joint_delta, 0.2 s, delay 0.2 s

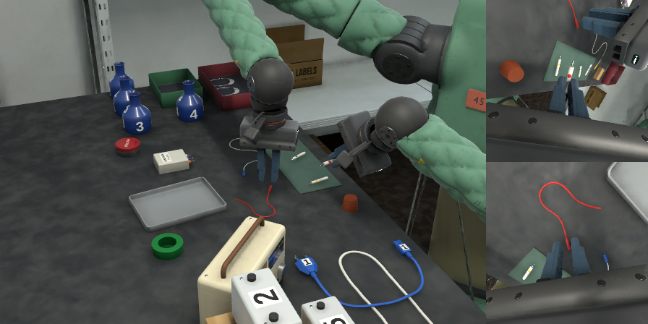R joints -19 116 16 135 104 -70 33, 523 -390 47, 0 -1 -100, 30 -96 1, 15. L joints 71 13 -66 118 96 -71 -110, 483 -258 100, -35 -64 -68, -33 -60 73, 6. Torso joints 452. Camera 1475 85 693, -75 -42 -50, -48 87 -1

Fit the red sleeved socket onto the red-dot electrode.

R495502501500498504502500 L500500500499502499497494
